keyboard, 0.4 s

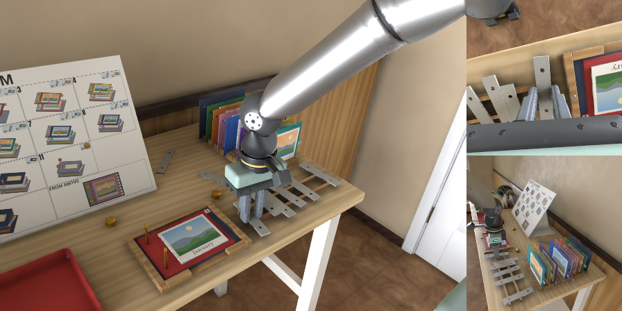R 65 510 590, 0 100 0, -87 0 -50, 21. Camera 536, 3 53 84, 100 -6 0

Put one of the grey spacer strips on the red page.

> a31 r44 s19 i1 q1 x5
